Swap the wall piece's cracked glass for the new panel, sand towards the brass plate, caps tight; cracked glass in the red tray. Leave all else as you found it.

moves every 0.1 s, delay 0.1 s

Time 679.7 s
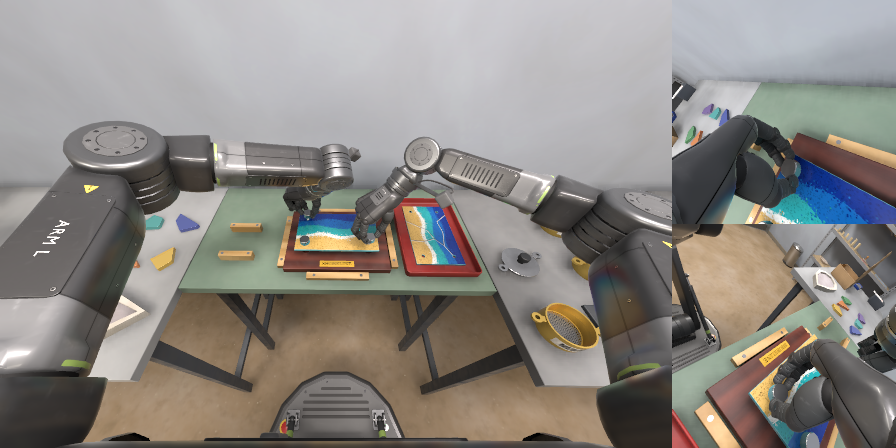C550 R523613335500600500407500464017t515530624i523561625m506562625r490542556l478541551e601562296 L480613357500600501580501440018t515470624i524437625m506438625r490457556l478458551e431545310 E500546

L500500499
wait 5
R499498498
hold
hold
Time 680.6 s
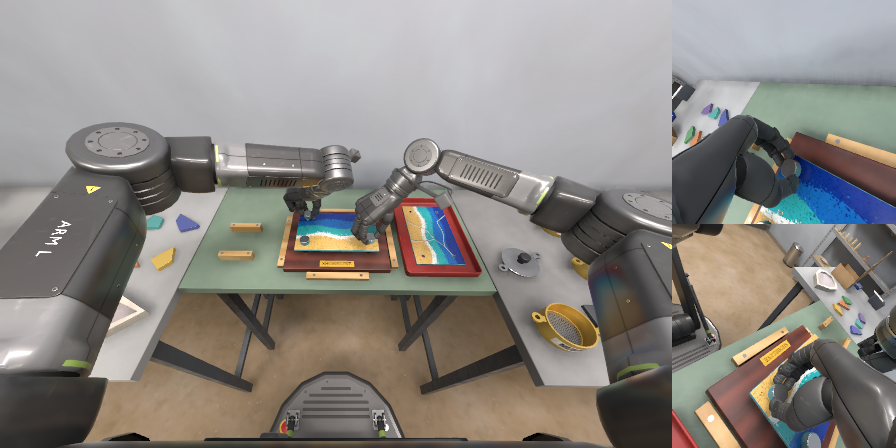C550 R523614335500600500407500464017t515530624i523561625m506562625r490542556l478541551e601562296 L480614357500600501580501440018t515470624i524437625m506438625r490457556l478458551e431546310 E500546

hold
L498499499
R499500499 L497499498
hold
R499500499 L498500498
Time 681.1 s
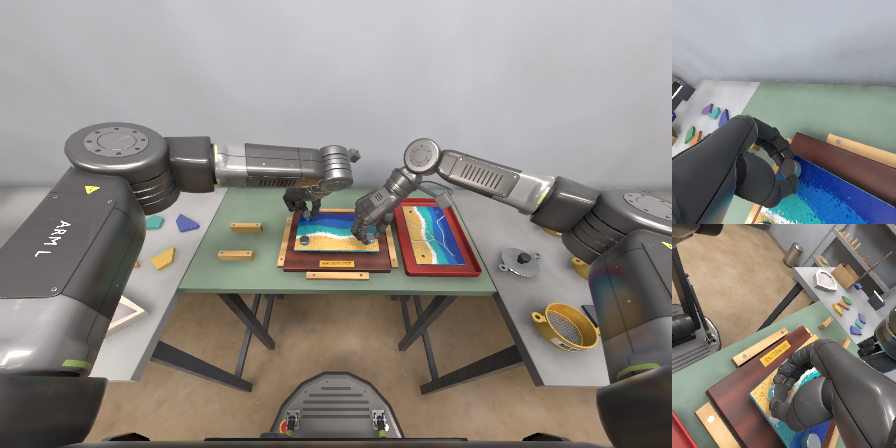C550 R522614335500600500407500464017t515530624i523561625m506562625r490542556l478541551e601562296 L480614357500600501580501440018t515470624i524437625m506438625r490457556l478458551e431546310 E500546

R499501499 L498501499
R499503499 L499503499
R499504499 L499504499
R500504499500501500500 L499505499
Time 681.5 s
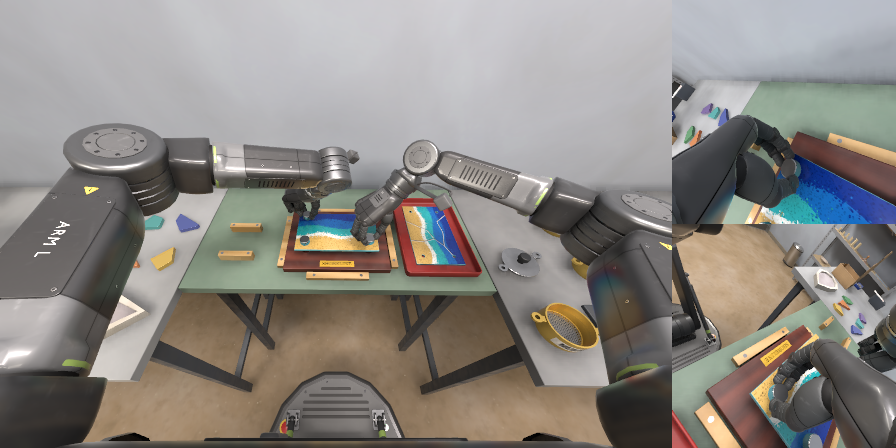C550 R522615335500600500407500464017t515530624i523561625m506562625r490542556l478541551e601563296 L480614357500600501580501440018t515470624i524437625m506438625r490457556l478458551e431546310 E500546

R499502500500502500500 L498503499500501500500t501487497
R499502500499505499500 L498502499499504500500t501486496m500505498
R499501500499511499500 L498502500499511500500t501484495i499507498m500506497
R500501499500517500500 L498502500500517500500t501482495i499508498m500507497
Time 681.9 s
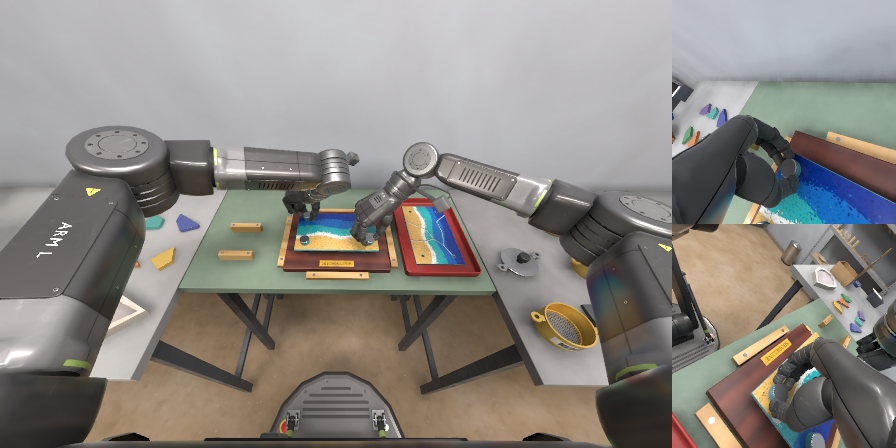C550 R522615336499600500406500466017t515529624i523561625m506562625r490542556l478541551e601563296 L480615357500600501579501439018t515471624i524438625m506439625r490457556l478458551e430547310 E500546

R500501499500521500500 L498502500500521500500
R500501499500522500500 L498501500500522500500m500506498
R500501500500522499500 L498501500500522500500e483493495
R500500500500522500500 L498500500500522500500
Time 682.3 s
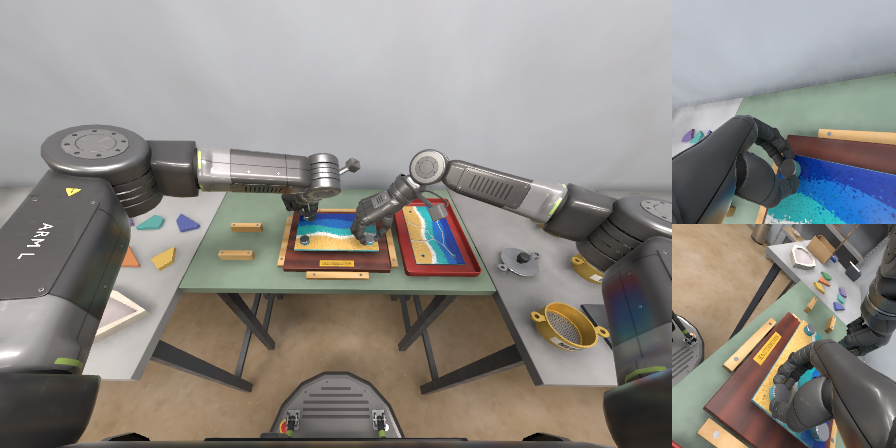C550 R522615336500600500400500492017t515530624i523561625m506562625r490542556l478541551e606563293 L480615358500600500561500421017t515471624i524438625m506439624r490457556l478458551e424546309 E500546

R500498500500521500500e510490493 L498498500500521500500
R500496500500518500500 L498497500500518500500
R500496499500511500500 L498497500500511500500
R500497499
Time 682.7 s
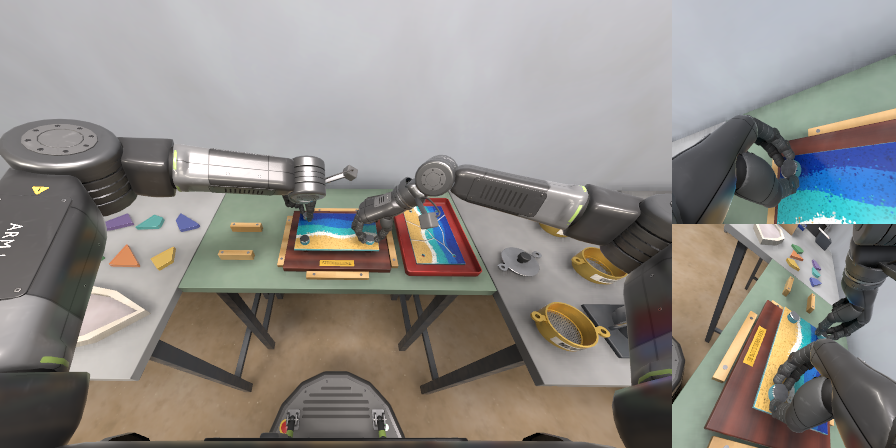C550 R522615336500600500402500519017t515530624i524561625m506562625r490542556l478541551e609559290 L480615358500600500537500407018t515471625i524438625m506439625r490457556l478458551e418543307 E500546

hold
hold
R500499499500509499500t501516495m500491495 L499499500501508500500
R500500499500517499500 L499500501501516500500
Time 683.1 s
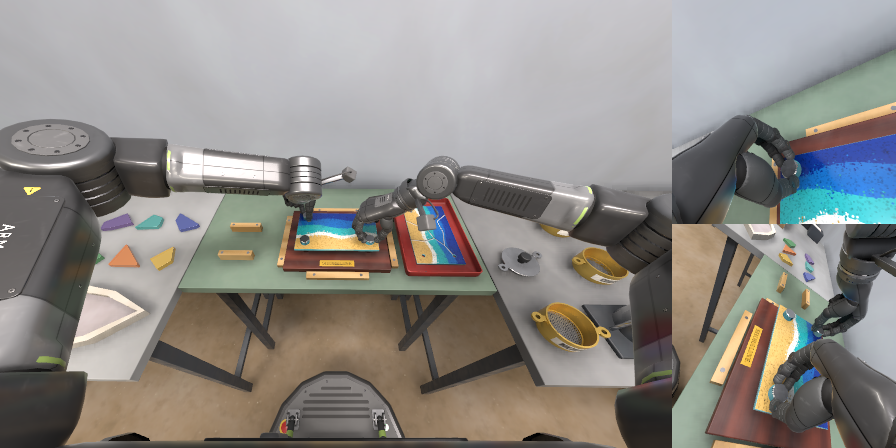C550 R522615335499600500403499523017t515530624i524561625m506562626r490542556l478541551e610559289 L480615357500600500533500406018t515471625i524438625m506439625r490457556l478458551e417543306 E500546

R500500499500521500500 L500500500500521500500
R500500499500522500500 L500500500500522500500
R500500499500522500500 L501500500500522500500e484500493
R500500499500523499500 L501500500500524500500
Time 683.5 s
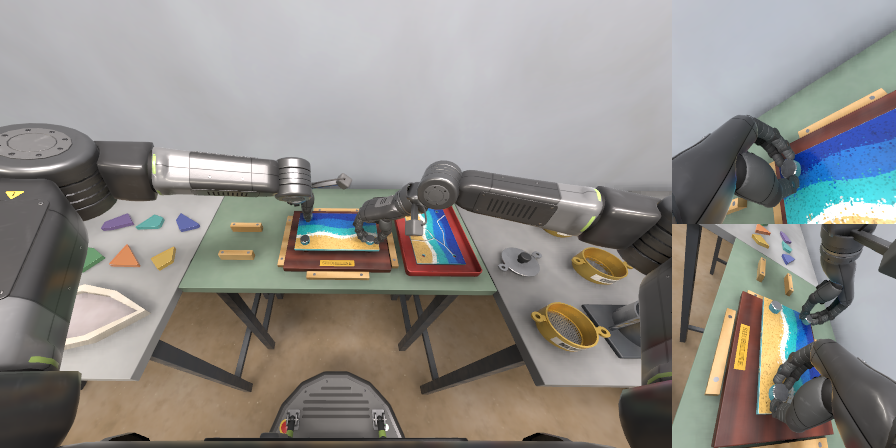C550 R522615336499600500411500546017t514530624i524561625m506563625r490542556l478541551e612557288 L480615358500600500510500400017t515471625i524438625m506439625r490457556l478459551e412544304 E500546

R500500498500530499500e498505501 L501500500500532500500e482498492
R500501499500539499500 L501500499500540500500e481493489
R500500499500543500500 L500500499500543500500
R501500499500540500500 L500500499500540499500
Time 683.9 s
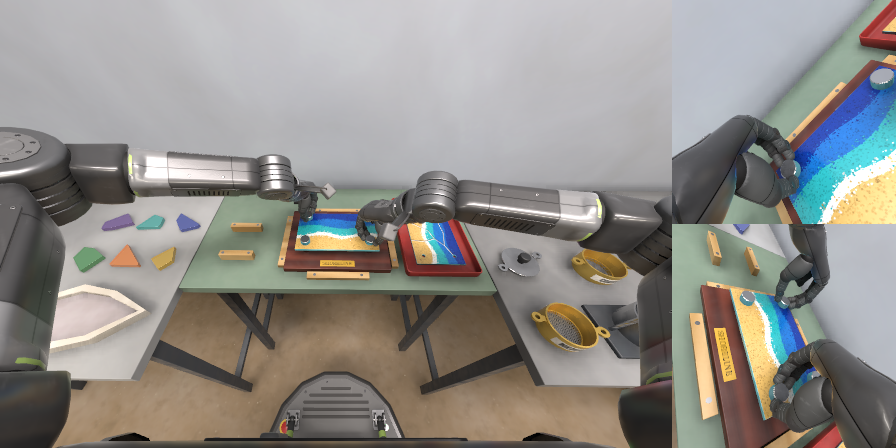C550 R523615336500600500436500577017t514530624i524561625m506563625r490542556l478541551e611558289 L480615358499600500469500405017t515471625i524438625m506439625r490457556l478459551e405542301 E500546

R501500499500537500500 L500500499500536499500
R501500499500535500500 L500500500500534499500
R501500498500535499500 L501500500500534500500e495526500
R501500498500535499500e472504519 L501500500500536500500e497539501
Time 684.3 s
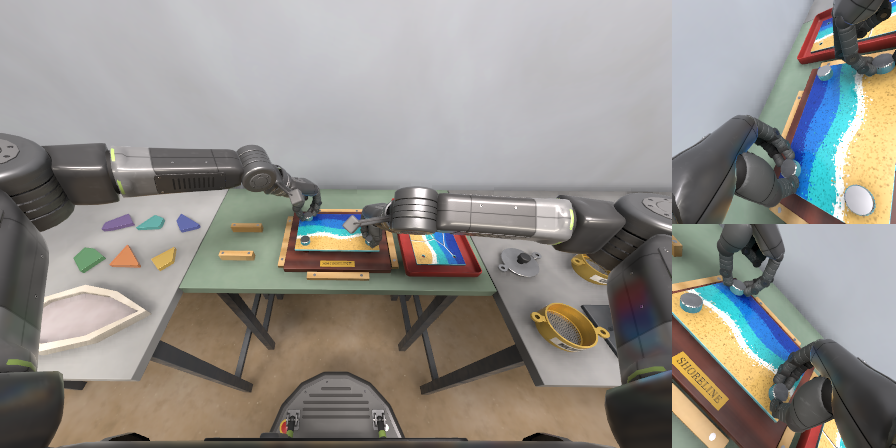C550 R523615336499600500483500598017t515530624i524562625m506563624r490542556l478541551e605562294 L480616358499600500427499432017t515471625i524438625m506439625r490457556l478458551e402544299 E500546

R501500498499536499500 L501500499500537499500t500482494e503545503
R501500498499541500500 L501500499500542499500e514546507
R501500498499548500500e458493521 L500500499500549500500
R501500498499554499500e450475523 L501500499500555500500
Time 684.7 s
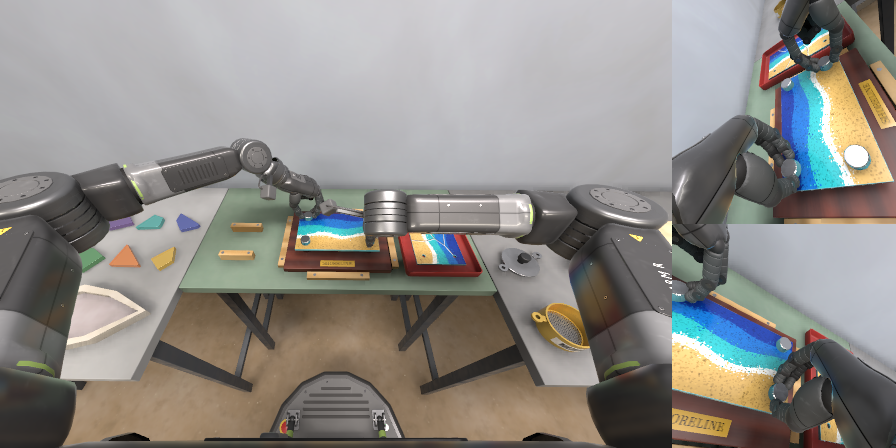C550 R523615336499600500532500595017t515530624i524562625m506563625r490542556l478541551e594563301 L481615358499600500403500476017t516470624i524438625m506439625r490457556l478458551e403559300 E500546

R501500498499558499500e449464520 L501500499500558500500
R501499498499552499500e455466514 L501499499499552500500
R501498498500539499500e469472507 L501498499499539500500
R501497498500524499500e480479503 L501497498500525501500
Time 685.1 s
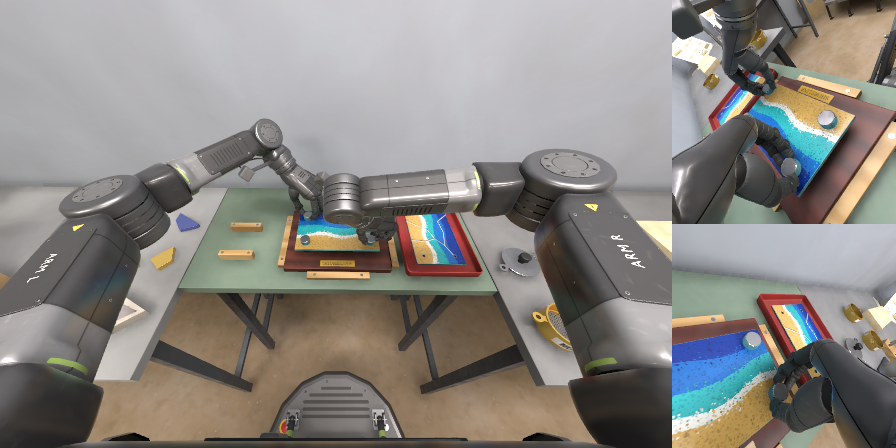C550 R523615335500600500587500549017t515530624i524562625m506562624r490542556l478541551e576552308 L481615358500600501412500547017t516469624i524436626m506438625r490457556l478458551e421563307 E500546

R501496497500514500500e488485501 L501496497500515501500t499484495i498511497
R500496498500508500500e495491500 L500496498500508501500
Lt499487496i499509497m500505498
Lt500485496i498510497m500506498
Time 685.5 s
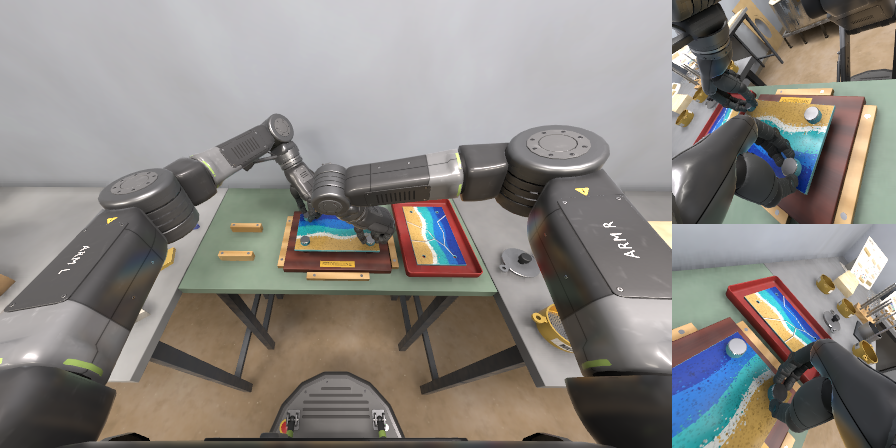C550 R523615335500600500597500526017t515530624i524562625m506562624r490542556l478541551e570546308 L481615357500600500426500567017t514469624i524436626m506438625r490457556l478458551e430562309 E500546

L500497498t501485495m500507497
Rt502516495i498490497m500492497
Rt501512497i498493498m500494498 Lt501488497i499508498m500505498
R500498498500498501500t500504499i499498499m500498499 L500498498500499500500t500496499i500503499m500502499
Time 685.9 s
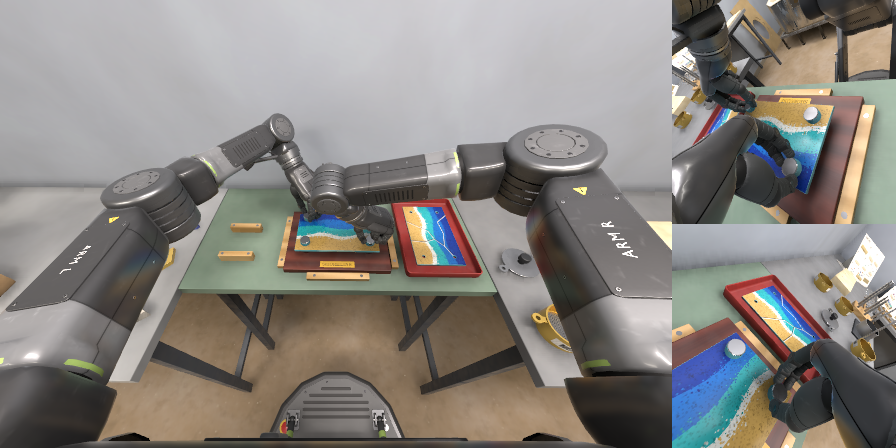C550 R523615335501600500597499524017t516530624i524562625m507562625r490542556l478541551e569546308 L481615357500600500426500568017t514469624i524436626m506438625r490457556l478458551e430562309 E500546

R500498498500495501500t500499500i500501500m499500500e502493499 L500499498500496500500t500501500i500499500m500499500
R500499498500488501500t500499500m500501500 L500500498500489500500t500501500m500499500
R500500498500480500500t499498500i500502500m500502500 L500500498500481500500t500502500i500498500m500498500
R500500499500466500500t499498500i500502500m500503500 L500500498500467500500t500502500i500498500m500498500
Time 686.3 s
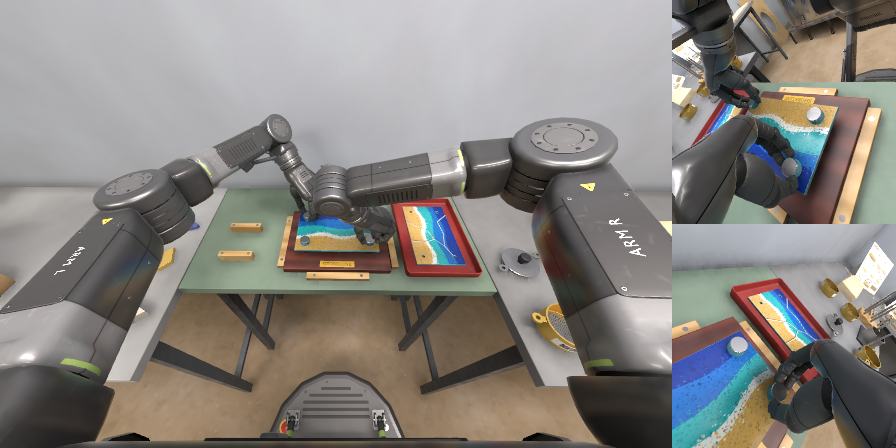C550 R523615335500600500594500534021t516528624i524564626m506563625r490542556l478541551e570544308 L480615357500600500420500560021t514471624i525435626m506437625r490457556l478458551e428562309 E500546

R500500500500453500500t499496500i500505500m500505500r500499501l500499501e527486492 L500500498500453500500t501505500i500494500m500494500r500501501l500501501
R500499499500446501500i500505500r500497503 L500500498501446500500t501505500i499496500r500501502
R501498499500446501500m500503500r500498506l501498505 L500499498501446499500t501503500r500502506l501502505
R501498499500450501500i500501500m500502500l501499504e540492483 L501498499501450499500r500501504l501501504e466483483
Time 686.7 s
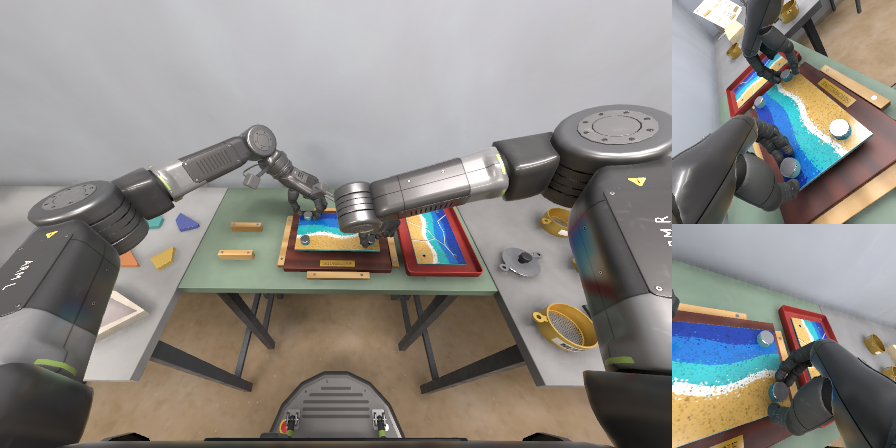C550 R523615335500600500557500582029t515524624i524569626m506568625r490540558l478541552e579539305 L480615357499600500400499503031t514476624i524430626m506431625r490458557l478459552e410563303 E500546

R501499499500456500500 L502498499500456499500r500503504
R501499499500459501500r500500502l500501503 L502499499500459499500r500502503l500500502
R501500499500461501500r500500502l500500503e532499482 L501500498500461499500r500501503e492479496
R501499500501463501500r500500502 L500499498501462499500r500500502l500500502
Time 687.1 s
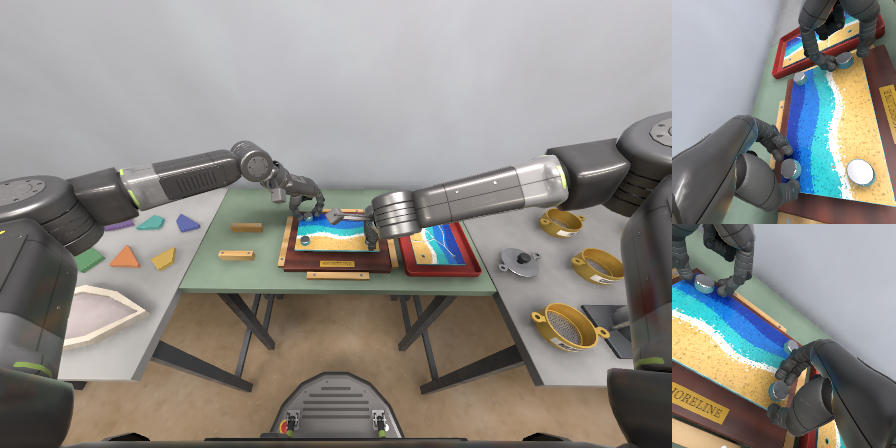C550 R523616335500600499499501600031t515524624i524570626m506570625r490540563l478540557e594538299 L480616358499600500416499446031t514476624i524430626m506430625r490461563l478460556e400557298 E500546

R500498500500464501500r500500502 L500498498500463500500r500500502e503484502
R500498500500462501500r500500502l500500501 L500499499500461500500r500500502l500500502
R500499500500460501500e514490487 L501498500500459500500r500499501
R501499499500460501500 L501499500501460499500r500499501
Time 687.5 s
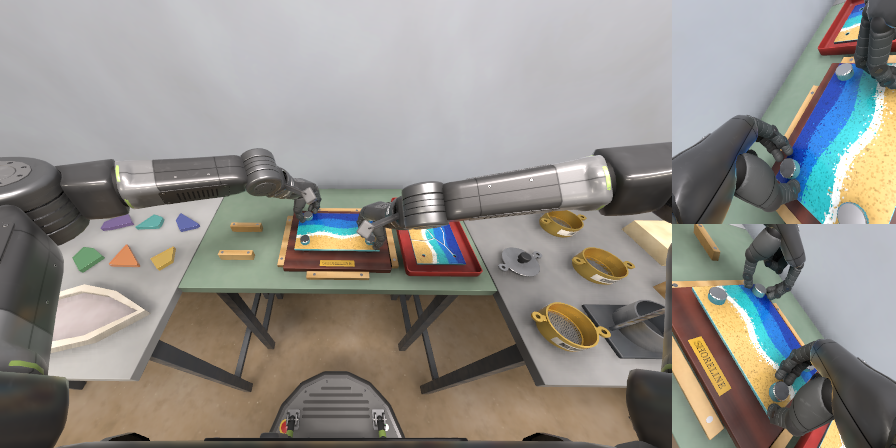C550 R522615335501600500450501587031t515524624i524570626m506570625r490540565l478540559e603536293 L480615357499600500453500412031t514476624i524430626m506430625r490461565l478461558e400551299 E500546

R500498500500466501500 L500498500501465499500l501500501
R500498501500471501500l501499501 L500499499500470500500e518500510
R499498501500473500500e505512500 L500499499500472500500
R499499500501472500500e512532500 L500499499500472501500
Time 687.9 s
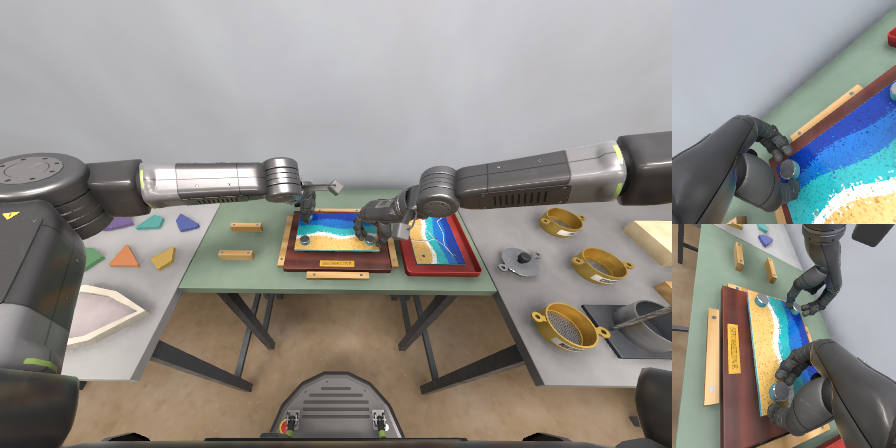C550 R523615335500600499417501556031t515524624i524570626m506570625r490540566l479539559e605531290 L481615357500600500498500400031t514476624i524430626m506430625r490460566l479461559e406551302 E500546

R500499498500469500500e513549501 L500499499500469501500
R500499498500465501500e507552503 L501499499500465500500
R500499499500461501500e497548507 L500499499500461500500
R500499499500453501500 L500499500500455500500
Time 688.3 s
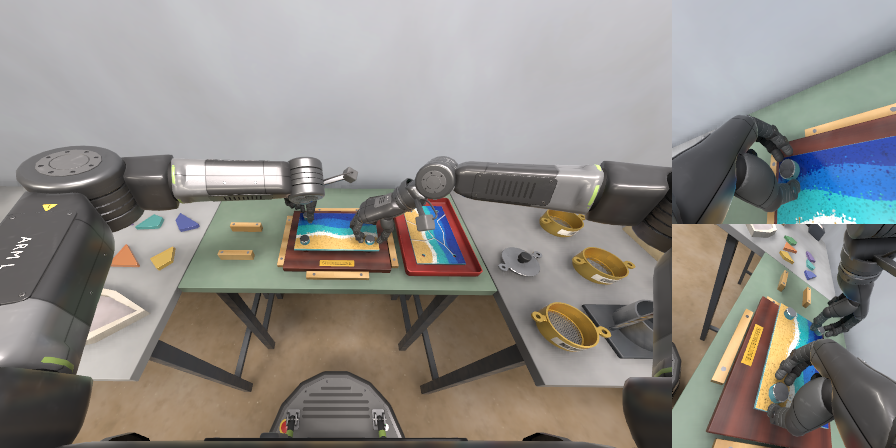C550 R522615335500600500401500516031t515524624i524570626m506570625r490540566l479539560e608547291 L480615357500600501541501409031t514476624i524430626m506430625r490460566l479461559e415552306 E500546

R499499499500452500500 L499500499500453500500
R498499499500467501500 L499500498500468500500
hold
hold
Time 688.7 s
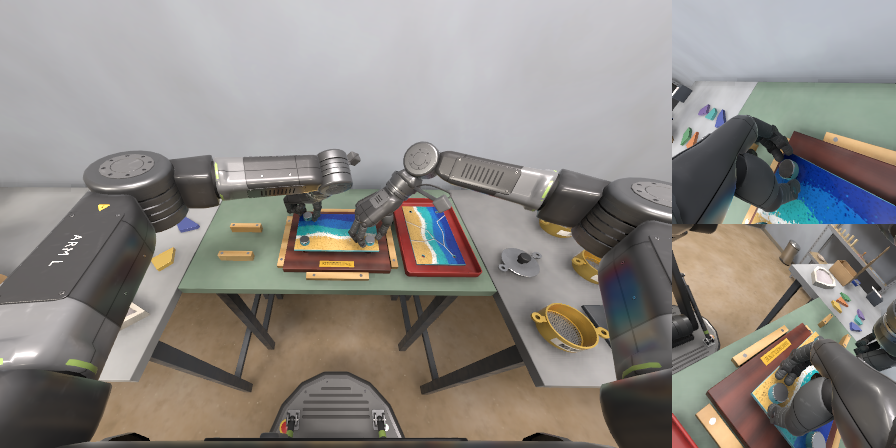C550 R522615335499600499406499465031t515524624i524570626m506570625r490540566l479539560e601558296 L480615357500600501580501440031t514476624i524430626m506430625r490460566l479461559e429555309 E500546

hold
Ri500499500 Li500503499m500501500
Rt500505500i500494500m500496500 Lt501495500i500507499m500505500
hold
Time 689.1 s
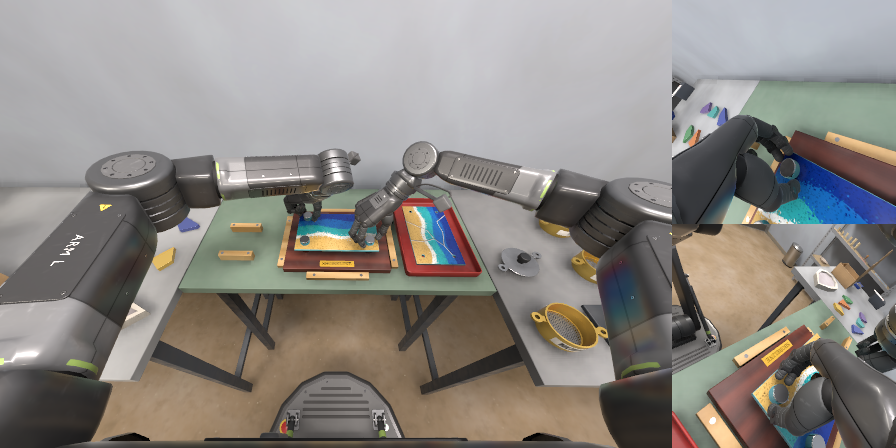C550 R522615335499600499406499465031t515524624i524569626m506570625r490540566l479539560e601558297 L480615357500600501580501440030t515476624i524431625m506431625r490460566l479461559e429555310 E500546

R500499499501500499500i500494500m500496500 Lm500505500
R499499499501501499500t500504500i500494500m500496500 L499499499499501500500t500496500i500504500m500505500
R499499499501502500500t500499500i500494500m500496500 Lt500501500i500504500m500505500
R499499499500504500500i500499499m500496500 L499499499500503500500t500501500i500499500m500501499
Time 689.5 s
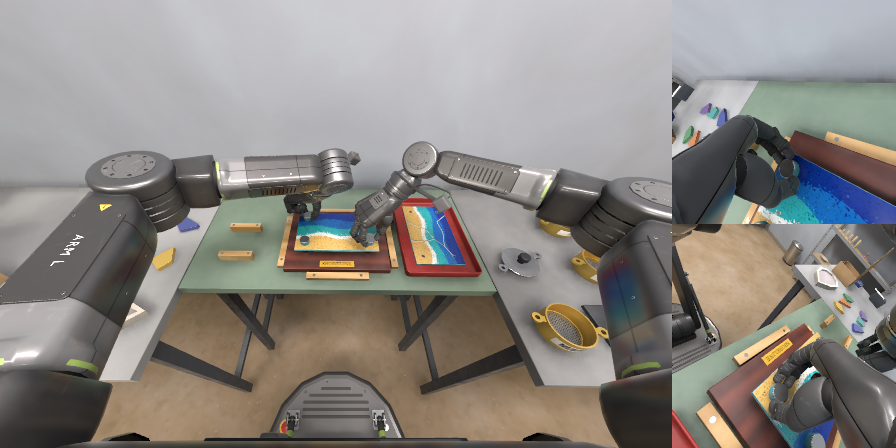C550 R522615335500600500406500466020t515528625i524562626m506565625r490540566l479539560e601557296 L480615357500600500580500439020t515472624i524437625m506436626r490460566l479461559e429555310 E500546

R500499499500510500500i500500499m500498500 L500499499500510500500t500493498i499501499m500503498r500500499
R500499499500518500500t501509498i499495498m500499499l500500499 L500499498500519500500t501485496i499504498m500505497r500500497l500500497e485493497
R500499499500530500500t501514497i499491498m500496498r500500497l500500497e518489487 L500499499500531500500t501485496i499506498m500507497
R500499499500540500500t501514497m500495498l501500497e520478485 L499499499500540500500t500490498i499505499r500500497
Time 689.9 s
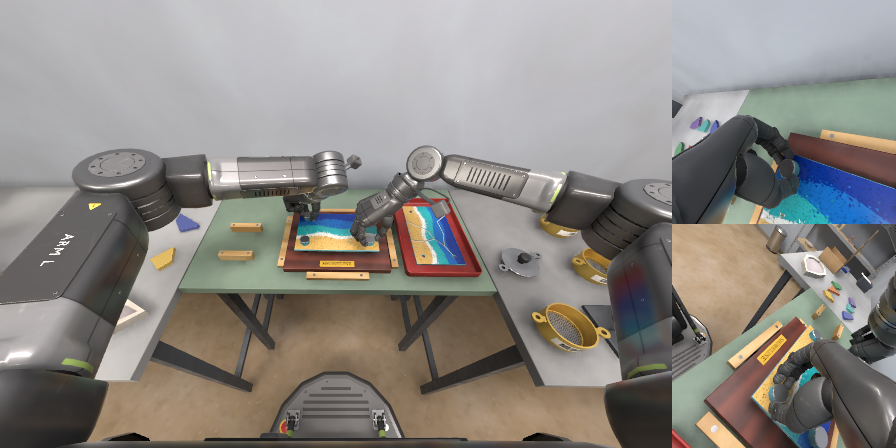C550 R522615335500600500402500482019t515528624i524561625m506563625r490540566l479539559e603557295 L480615357500600500568500426018t516470624i524437625m506437625r490460564l479460558e427554309 E500546

R500498499501543500500t502512497r500500497 L499498499500543500500t500489497i499505499r500500497l501499498
R500499499500540500500m499493498r500500497l501501497 L499498499500540499500l501499498
R500498499500537500500t502513496i498491497m499492497 L499498499500537499500t500486496i499506498m499508497r500500497l501499498e469497487
R500499499500536500500t503516495i497489496m499491496r500500497e502492497 L500499500500535499500t500485495i499507498r500500497l500500498
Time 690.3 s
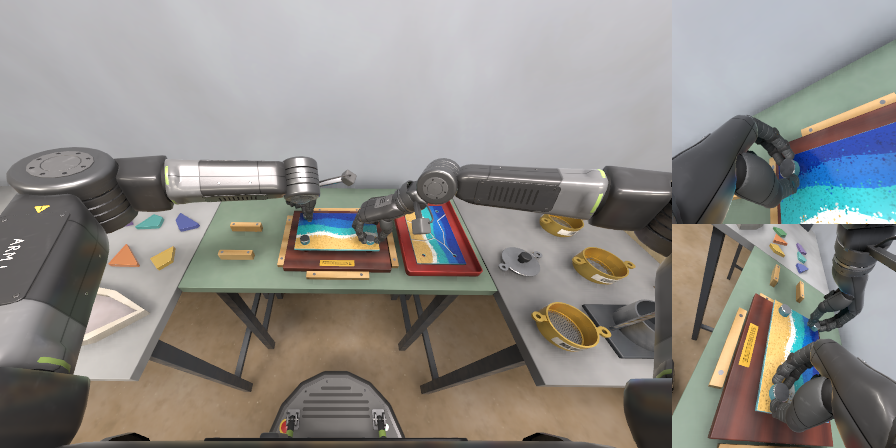C550 R523615335500600500407500536017t514530624i525561626m506563625r490540562l479539556e610548290 L481615357499600500519500402018t516470624i523438625m507437625r490460561l479460555e414551305 E500546

R500499499500536500500t502513496i497490497m500492497r500500497l500500498 L500498500500536500500l500500498
R501499499500537500500t502515495i497489496m500491496l500500498 L499498499500536500500t500484495r500499497l500500498e478498488
R501498499500537500500t502515496r500501497l500500498 L499498499500536499500l500499498
R500498499500538500500t502514496l500501498 L499499499500537499500e486492491
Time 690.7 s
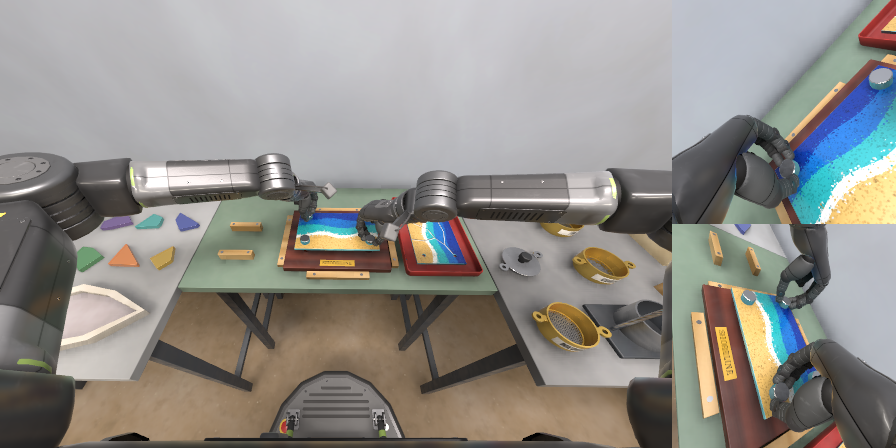C550 R523615335500600500435500576016t515531624i524561626m506564625r490540559l479540553e610546289 L481615357499600500470499405017t516470624i523438625m506437625r490460558l479459553e404551301 E500546

R501499499500539499500 L499499500500538499500
R501498499501540499500 L500498500500538500500t499485496r499498499
R501498499501539499500r499501499l500501499 L500498500500537499500
R501498499500538499500 L500498500500537499500
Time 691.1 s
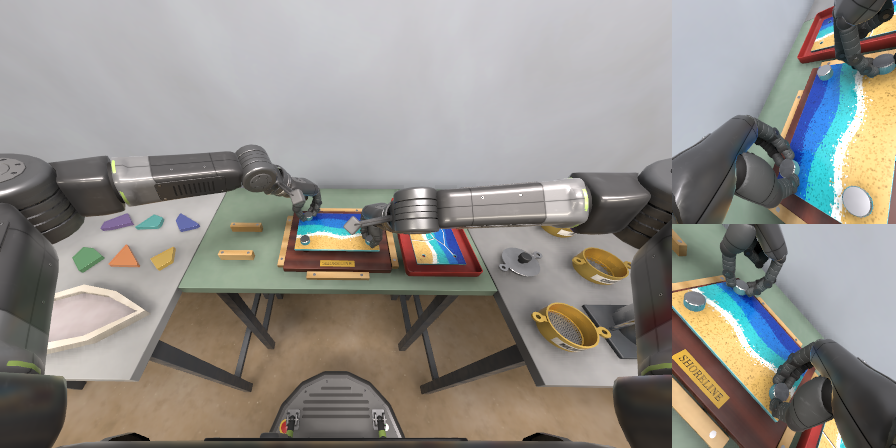C550 R522615335500600500481500598017t515530624i524561626m506563625r490541557l479541552e605549294 L481615357499600500427499432017t516470624i523438625m506438625r490458556l478459551e400549298 E500546

R501499499500539499500 L500498500500538499500e506534503
R501499499500543499500m500492497r500502499 L500498501500543500500e516543507
R501498498500547500500t501513496m500493497 L500499500499547500500
R501499498499551500500t501512497i498490497m500494498e456495518 L500499500499552500500
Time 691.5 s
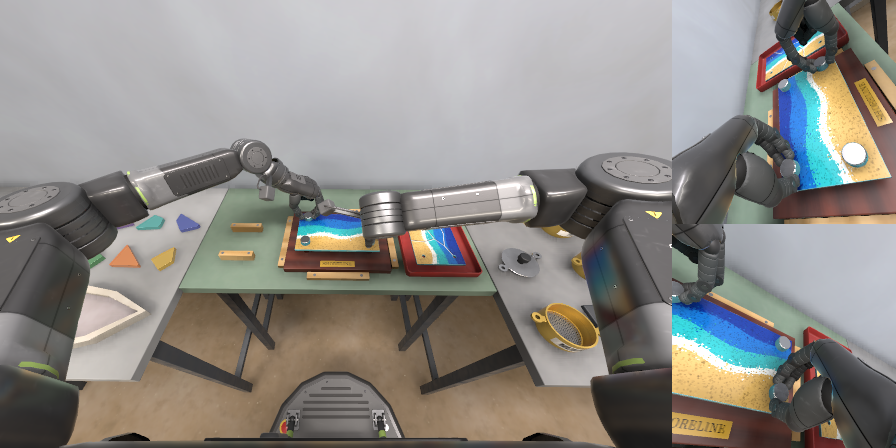C550 R523616336500600501536500593017t515530624i524561626m507563625r490542556l478542551e593552302 L480616357499600501402499480017t517470624i524438625m506438625r490458556l478458551e402561299 E500546

R501499498499554500500t501511497e450476516 L501498500499555500500t497485495l500500499
R501498498500556499500t501512497e448463512 L501498499499556500500
R501498498500554499500t501514496i498489496m499493497e455476508 L501499498499554500500i499509497
R501497498500535499500t500515495i498488496 L501498498499536500500
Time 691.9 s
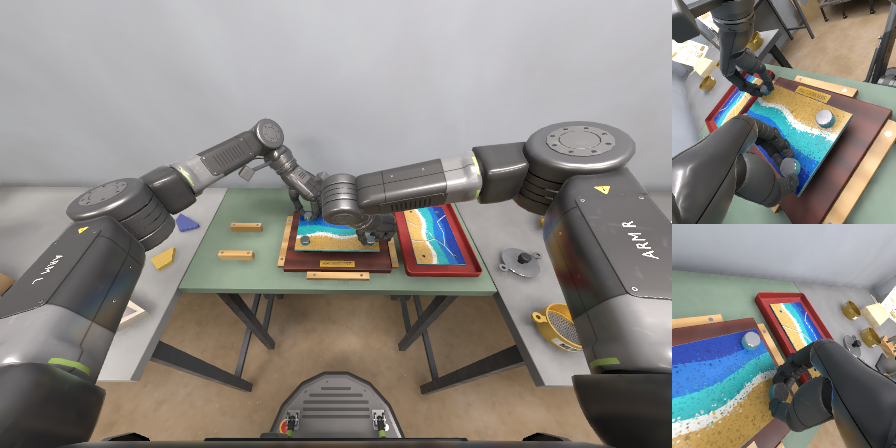C550 R523615335500600500589500545017t516530624i524561626m507563625r490543556l478542551e575545307 L480615357500600501414499551017t515469624i524436625m506438625r490458556l478458551e419565306 E500546

R501498497500515500500 L502497498499516500500
R501498497500503500500 Le509495502
hold
hold
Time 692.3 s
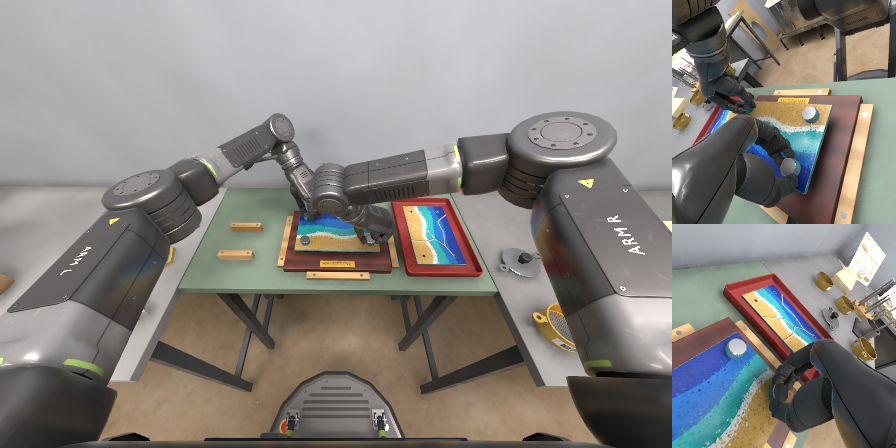C550 R523615335500600500597500524017t515530624i525560626m506563625r490543556l478542551e568542308 L480615357500600500427500569017t514469624i525437625m506437625r490458556l478458551e430563309 E500546

hold
R501499499500500500500
Lt500487496i498509497r500499500
hold
hold
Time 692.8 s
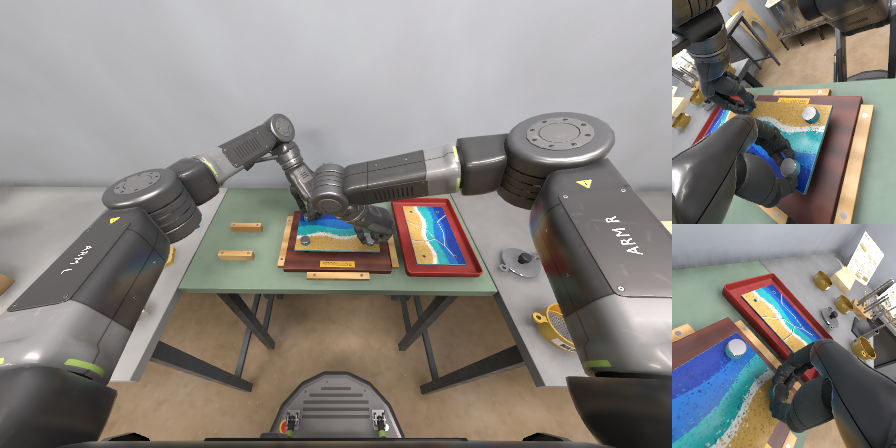C550 R523615335500600500597499523017t515530624i525560626m506563625r490543556l478542551e568543308 L481615357500600500427500569017t514469624i524437625m506438625r490457556l478458551e430562309 E500546

R501499499500500500500
hold
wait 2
R501498498500497501500t501511497i498492497m500496498 L500498499500498500500t501490497i499506498m500505498
R500498497500493501500t500503499i499498499m500499499 L501499499500496500500t500497499i500502499m500501499
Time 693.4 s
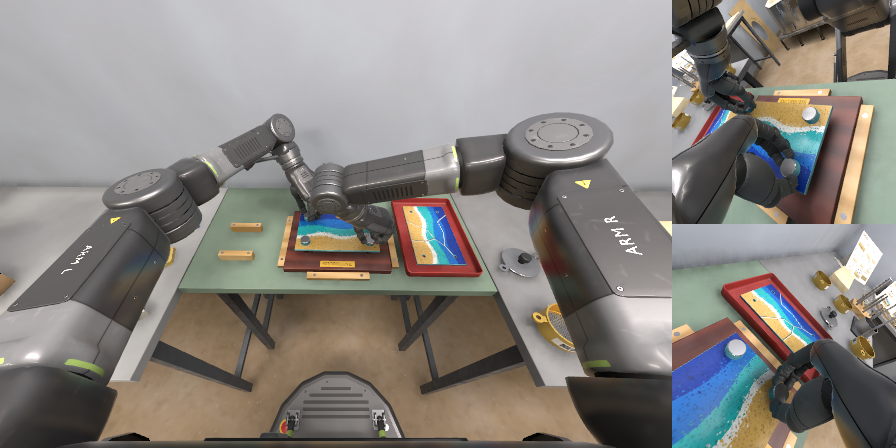C550 R523615335501600500597499522016t515530624i525560626m506563625r490543556l478542551e568543308 L481615357500600500427500568017t514469624i524437625m506438625r490457556l478458551e431562309 E500546

R500498497500487500500t500499500i500501500m500501500 L501499498500489500500t500501500i500499500m500499500
R501499498500479500500t499499500i500501500m500501500 L501499498501481500500t500501500i500499500m500499500
R501499499500465500500t499498500i500501500m500502500 L500499499501466500500t500501500i500498500m500498500
R501499499500452501500t499498500i500501500m500503500e528486491 L500499499500453500500t500502500i500497500m500497500e449501483
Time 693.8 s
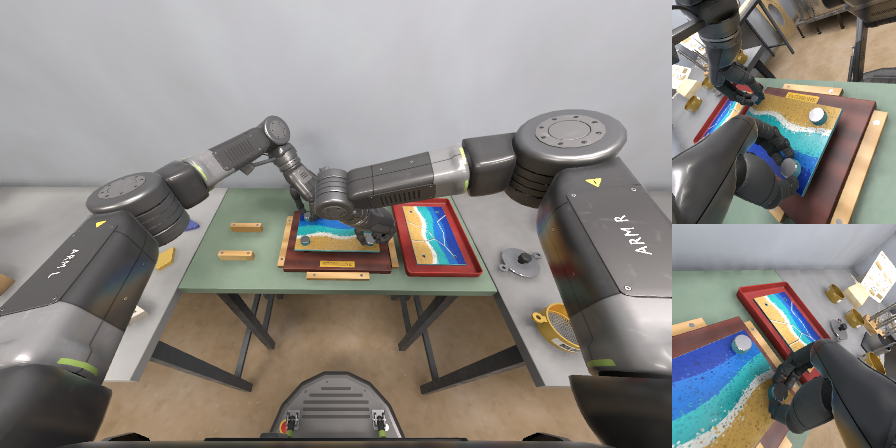C550 R523615335500600500591500542021t515528624i525562626m506564625r490543556l478542551e570542308 L481615357500600500416499554021t514472624i525436625m506436625r490457556l478458551e425563308 E500546

R500499499500446501500t500495500i500507499m500506500r500499502l500499501 L500499498500446500500t500504500i500495500m500495500r500501502l500501501
R500498498500446500500i499508499m500504500r500498504l500499504 L500498498500446499500t501504500i499496500m500495500r500502503l500501503
R500498499500451500500t500497500l501498506e538492484 L501498499501452499500r500502507l501502506e467478484
R501499499500457500500t501500500i499502500r500499506 L501499499501458499500r500500504e479462490
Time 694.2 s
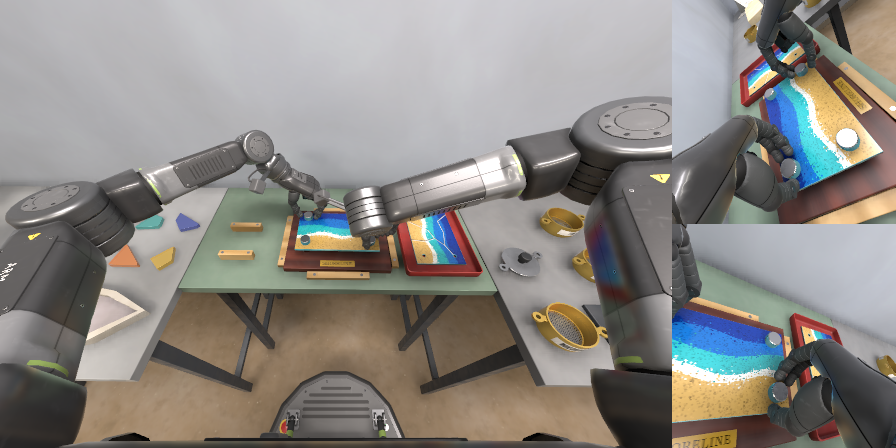C550 R523615335501600500542500591031t515523624i524569625m506569625r490541558l478540553e583537304 L481615357499600500401499486030t514475624i524431625m506431625r490458558l478460552e406562301 E500546

R501499499500461501500t500501500l500500502 L501499499500461499500r500501503l501500503e490452494
R501500499500464501500m500501500r500500504l500500502 L500500498500464499500r500500502l500500502
R500498500500466501500r500500502 L500498499500465499500
R500499499500467501500r500500502l501499503e524498485 L500499498500466500500r500500502l500500502e505485502
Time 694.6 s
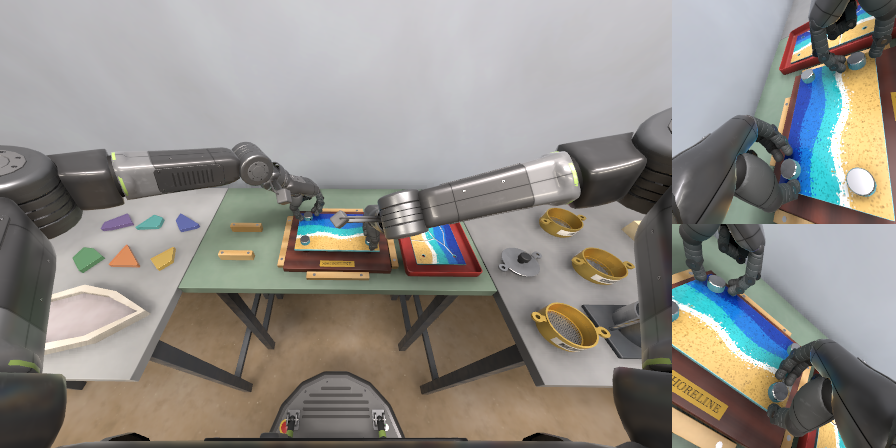C550 R523615335501600500491500600031t515524624i524570625m506569625r490541564l478540557e595535298 L481615357500600500421500439031t515476624i524430625m506430625r490459563l478460557e401547299 E500546

R500498500500465501500r500500502l500500502 L500499499500465500500m501500500r500500502
R501499499500462501500l500500501e515491486 L500499500500461500500l501500502
R500499499500460501500e506481489 L501498500501459500500
R500498499500464501500 L501497500501463500500r500501501
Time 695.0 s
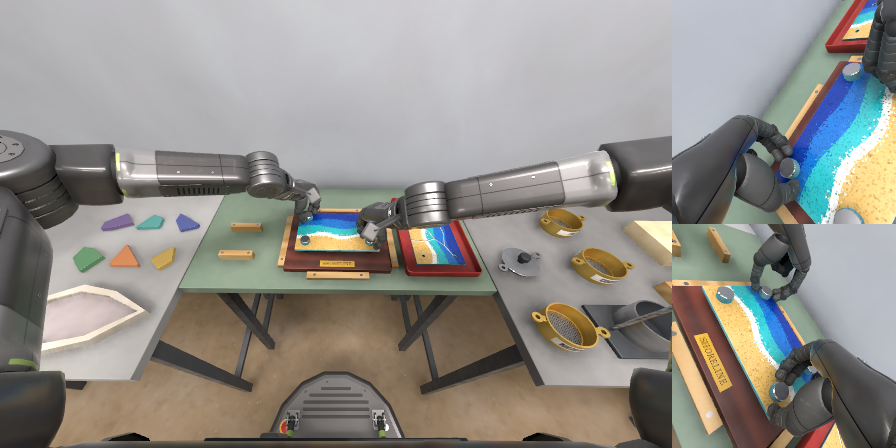C550 R523616335501600499445501583031t515524624i524570625m506570625r490541566l478539559e603533292 L480616357500600500459500409031t515476624i524430625m507430625r490459565l479461559e403543299 E500546

R500498500501470501500l501500500 L500498500501469500500
R500498501501475500500e498496500 L499499499500474500500
R499498501501476500500e509516500 L500499499500476500500
R499499499500475500500r500499500e517536500 L500499499500475500500
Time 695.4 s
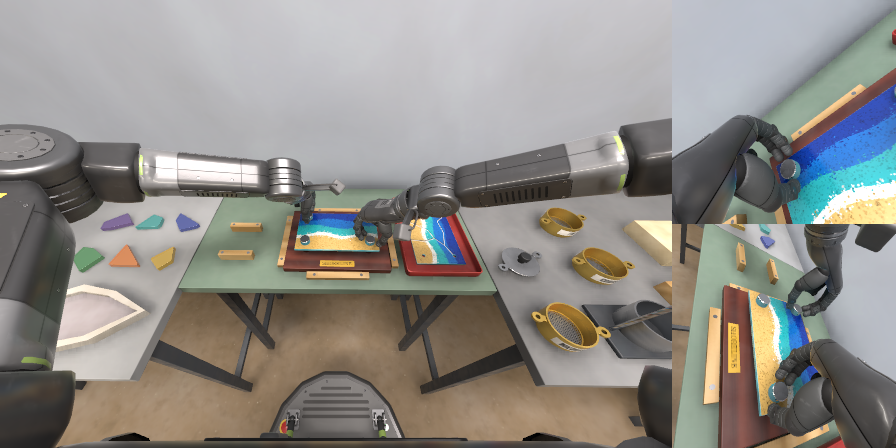C550 R523615335500600500416500555031t515524624i524570625m506570625r490541566l479539559e602527290 L481615357500600500499500400031t515476624i524430625m507430625r490460566l479461560e409543303 E500546

R500500498500470500500e518552501 L500500499500471500500e513501506
R500499498500465500500e512557503 L500499499500466500500e530503511
R500499499500461501500 L501499499499462501500
R500499499500454500500 L501499499499455501500e541505512
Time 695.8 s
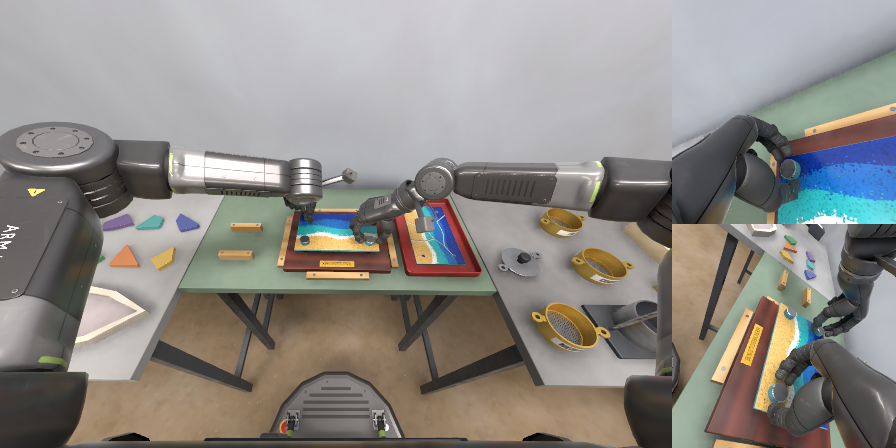C550 R522615335501600500401501516031t515524624i524570625m506570625r490540566l479539559e607544291 L480615357500600501540500408031t515476624i524430625m507430625r490460566l479461560e417544306 E500546

R499499499500452500500 L500499499500453500500
R498498498500467501500 L499499499500468500500
L499499498500486500500
hold
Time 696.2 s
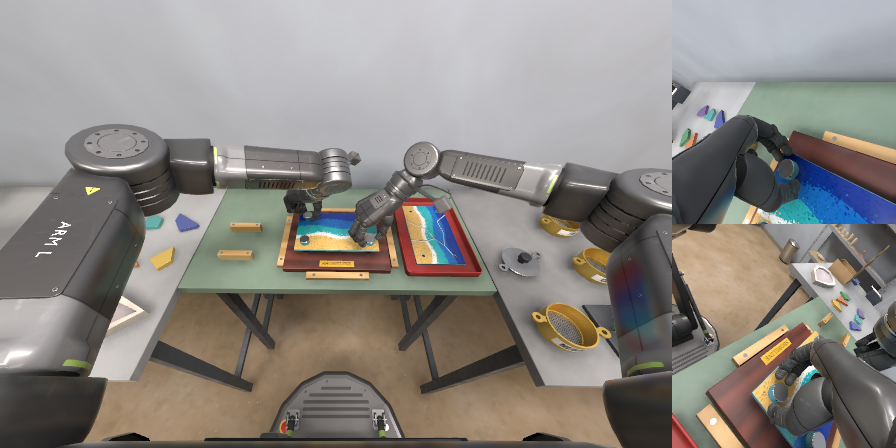C550 R522615335499600500406499466031t515524624i524570625m506570625r490540566l479539559e601554296 L480615357500600500579500439031t515476624i524430625m507430625r490460566l479461560e431546309 E500546

hold
Li500499500
R499500500500500499500t500504500i500496500m500496500 Lt500496500i500504500m500504500
hold
